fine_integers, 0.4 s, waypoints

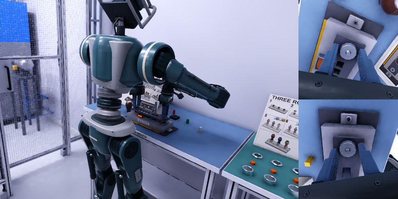R 286 -117 95, 0 1 -100, -95 -30 0, 36. L 283 106 92, 0 -1 -100, 98 20 0, 36. Base. Camera -655 -759 540, 74 60 -30, 65 -76 8
28633,-11748,9549,-25329,18527,125,3644,28273,10604,9228,19877,24263,-74,3579,0,0,0

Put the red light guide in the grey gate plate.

32132,-15960,11220,-26955,16158,18,3644,29574,8184,13318,16237,26449,-344,3579,1,-2,0
